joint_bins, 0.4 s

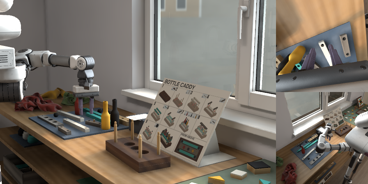R joints -66 103 80 133 73 89 32, 578 -14 110, -1 0 -100, -99 17 1, 37. Torso joints 587. Base. Camera -245 -1674 538, 55 82 -18, 83 -56 0

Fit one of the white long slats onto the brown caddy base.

94 118 147 128 149 122 131 85 128 128 128 128
